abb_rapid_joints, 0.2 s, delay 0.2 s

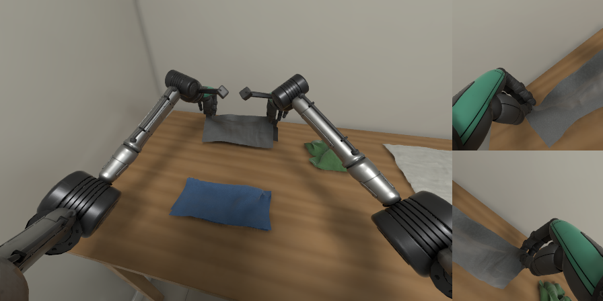R joints 64 11 -45 73 13 -71 40, 699 -54 1003, 26 0 -96, 96 -1 26, 0, tips 16 42 123, 22 55 125, 5 53 125, -13 49 122, -28 51 109. L joints 59 20 -31 75 26 -65 16, 711 158 1003, 25 -3 -97, -96 14 -26, 0, tips 11 -46 121, 21 -51 125, 2 -55 126, -13 -47 122, -27 -49 109. Torso joints 273. Base. Head 9 35. Camera 128 13 1336, 75 12 -65, 15 -99 -1
T_ROB_R: MoveAbsJ [64.3,10.9,-44.7,73.4,12.8,-71.1,40.2], vmax, fine, tool0;
T_ROB_R: g_MoveTo 0.0;
T_ROB_R: Set_thumb [15.9,42.2,123.1];
T_ROB_R: Set_index [22.2,54.8,125.5];
T_ROB_R: Set_middle [4.7,53.4,124.6];
T_ROB_R: Set_ring [-12.8,48.5,121.9];
T_ROB_R: Set_little [-27.9,50.6,109.2];
T_ROB_L: MoveAbsJ [58.8,19.6,-30.6,75.1,25.9,-65.1,15.9], vmax, fine, tool0;
T_ROB_L: g_MoveTo 0.0;
T_ROB_L: Set_thumb [10.8,-46.4,121.4];
T_ROB_L: Set_index [20.9,-51.1,125.2];
T_ROB_L: Set_middle [2.1,-55.3,126.2];
T_ROB_L: Set_ring [-12.7,-46.9,121.6];
T_ROB_L: Set_little [-27.4,-48.7,109.2];
Set_torso [272.9];
Set_base [0.0,0.0,0.0];
Set_head [8.6,35.4];

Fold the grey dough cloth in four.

T_ROB_R: MoveAbsJ [59.3,15.1,-45.3,80.9,8.0,-67.5,43.6], vmax, fine, tool0;
T_ROB_R: g_MoveTo 0.5;
T_ROB_R: Set_thumb [17.1,59.7,115.7];
T_ROB_R: Set_index [20.5,42.5,120.0];
T_ROB_R: Set_middle [4.9,48.6,122.3];
T_ROB_R: Set_ring [-12.8,48.4,121.9];
T_ROB_R: Set_little [-27.8,51.0,109.3];
T_ROB_L: MoveAbsJ [53.2,20.8,-30.5,81.3,21.4,-59.7,19.6], vmax, fine, tool0;
T_ROB_L: Set_thumb [18.9,-72.0,107.2];
T_ROB_L: Set_index [19.4,-33.7,116.9];
T_ROB_L: Set_middle [4.5,-43.5,120.1];
T_ROB_L: Set_ring [-12.7,-46.8,121.6];
T_ROB_L: Set_little [-27.3,-48.7,109.2];
Set_base [-0.1,0.0,0.0];
Set_head [8.6,35.5];
